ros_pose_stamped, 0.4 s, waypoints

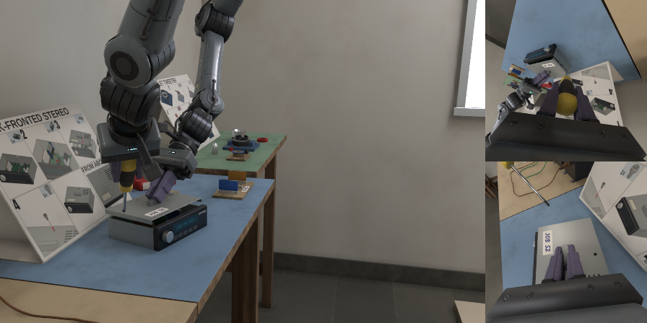R 316 34 908, 36 68 -64, 88 -48 -1, 11. L 317 272 1027, 22 -66 -71, 92 39 -8, 30. Base. Camera 89 1158 1262, 2 -97 -23, -100 -3 1
right_pose: {position: {x: 0.3156, y: 0.0340, z: 0.9080}, orientation: {x: -0.779, y: -0.463, z: -0.363, w: 0.219}}
right_gripper: {position: 0.0113}
left_pose: {position: {x: 0.3175, y: 0.2717, z: 1.0273}, orientation: {x: 0.497, y: 0.781, z: -0.238, w: 0.295}}
left_gripper: {position: 0.0297}
base: {forward: 0.0000, left: 0.0000, turn_left: 0.000}

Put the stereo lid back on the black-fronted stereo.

right_pose: {position: {x: 0.3151, y: 0.0328, z: 0.9033}, orientation: {x: -0.777, y: -0.466, z: -0.361, w: 0.219}}
right_gripper: {position: 0.0000}
left_pose: {position: {x: 0.3176, y: 0.2724, z: 1.0272}, orientation: {x: 0.496, y: 0.781, z: -0.239, w: 0.295}}
left_gripper: {position: 0.0003}
base: {forward: 0.0001, left: -0.0001, turn_left: 0.000}
